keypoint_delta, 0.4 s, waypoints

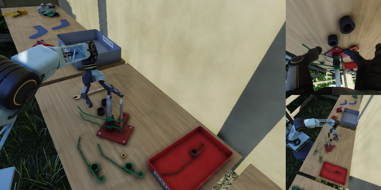R -186 640 688, 25 87 -43, 92 -8 37, 72, tips 0 -49 176, 30 124 157, 0 46 178, -30 123 158. Base. Camera 716, 6 64 77, 100 -9 0

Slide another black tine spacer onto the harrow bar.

R505529491510500508487502499t500506500i500500500m500493500r500501499 B500500500
